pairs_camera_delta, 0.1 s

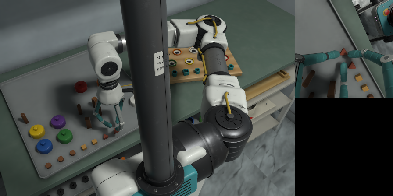R -114 94 979, 0 67 74, -44 66 -60, 20, tips 0 -17 200, 14 8 200, -14 8 200. Base. Camera 836, 0 -67 -74

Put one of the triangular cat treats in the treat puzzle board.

position x=-1 y=+9 z=+12 grip=-1 thumb thumb_x=+0 thumb_y=+0 thumb_z=+0 index index_x=+0 index_y=+0 index_z=+0 middle middle_x=+0 middle_y=+0 middle_z=+0 | base forward=+0 left=+0 turn_left=+0.0
